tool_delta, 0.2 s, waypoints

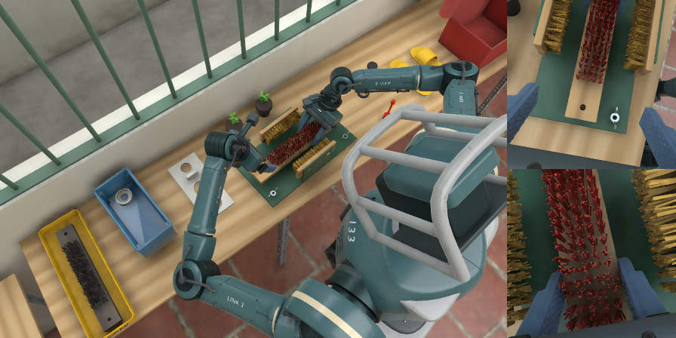R 127 1114 651, -39 86 -33, -65 0 76, 51. L -25 994 522, 39 86 33, 64 0 -77, 100. Base. Camera 1166, -4 90 43, 100 4 0

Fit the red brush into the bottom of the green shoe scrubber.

R497500504500500500491 L500500500 B500500500
